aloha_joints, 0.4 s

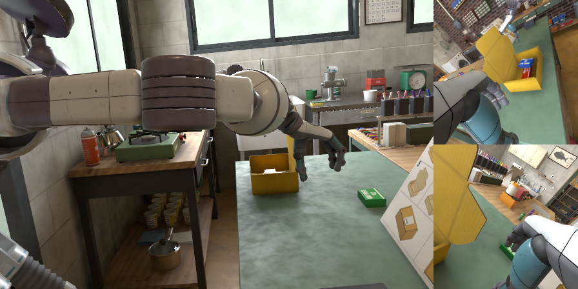R joints 122 44 -103 100 48 -53 69, 856 -135 933, 14 4 -99, 98 11 14, 81, tips 21 7 153, 30 109 155, 6 108 155. L joints 96 53 -54 67 108 -80 -63, 831 420 968, 3 -8 -100, -33 94 -9, 60, tips 22 -18 153, 30 -98 155, 6 -98 154. Torso joints 415. Base. Camera 388 -1119 1280, 17 96 -23, 98 -20 -9
[1.671, 0.932, -0.938, 1.169, 1.882, -1.396, -1.101, 0.50, 0.022, -0.018, 0.153, 0.030, -0.098, 0.155, 0.006, -0.098, 0.154, 2.123, 0.766, -1.803, 1.753, 0.843, -0.920, 1.198, 0.68, 0.021, 0.007, 0.153, 0.030, 0.109, 0.155, 0.006, 0.108, 0.155, 0.415, 0.000, 0.000, 0.000]

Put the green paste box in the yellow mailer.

[1.672, 0.932, -0.937, 1.169, 1.883, -1.397, -1.101, 0.50, 0.022, -0.018, 0.153, 0.030, -0.098, 0.155, 0.006, -0.099, 0.155, 2.108, 0.592, -1.784, 1.421, 0.927, -1.016, 1.236, 0.68, 0.021, 0.007, 0.153, 0.030, 0.108, 0.154, 0.006, 0.108, 0.155, 0.415, 0.000, 0.000, 0.000]
